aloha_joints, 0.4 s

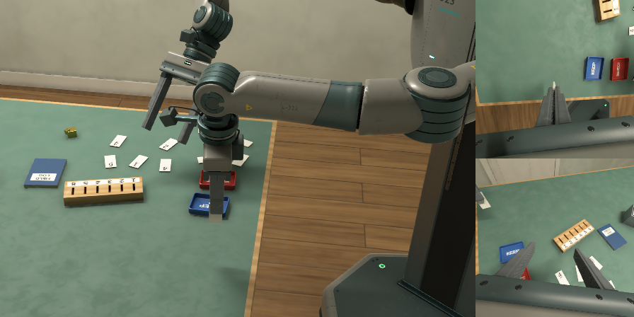R joints -47 105 24 127 41 -36 66, 582 -420 932, 66 13 -74, 18 -98 -1, 88. L joints 87 -10 -88 47 92 -88 13, 678 -160 926, -7 -8 -99, -69 -71 11, 3. Torso joints 699. Camera 1380 563 1706, -60 -57 -56, -70 71 3
[1.512, -0.181, -1.534, 0.827, 1.599, -1.535, 0.232, 0.02, -0.822, 1.830, 0.410, 2.217, 0.710, -0.632, 1.153, 0.69, 0.699]

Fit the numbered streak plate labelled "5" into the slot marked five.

[1.518, -0.197, -1.583, 0.758, 1.539, -1.535, 0.166, 0.00, -1.031, 2.077, 0.527, 2.136, 0.571, -0.858, 1.746, 0.69, 0.699]
